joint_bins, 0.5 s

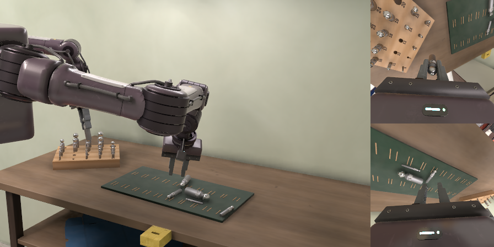R joints 74 51 -83 95 -63 1 78, 530 -160 111, 14 41 -90, -81 57 13, 26. L joints 106 72 -113 106 -69 20 -54, 447 279 168, 0 -35 -94, 0 -94 35, 20. Torso joints 810. Base. Camera -215 -1149 586, 60 76 -25, 79 -61 2

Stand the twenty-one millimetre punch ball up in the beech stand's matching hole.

134 114 122 81 103 114 157 59 146 143 113 98 92 99 75 0 127 128 128 128
